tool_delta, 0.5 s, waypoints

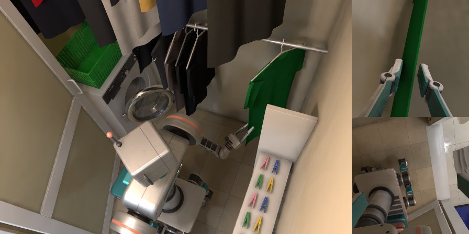R -197 1251 83, 0 100 0, -43 0 -90, 144. L 221 1744 918, 78 -36 52, 55 -1 -83, 28. Camera 2381, -14 85 51, 99 17 0

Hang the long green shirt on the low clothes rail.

R500500500 L493503494500500500491
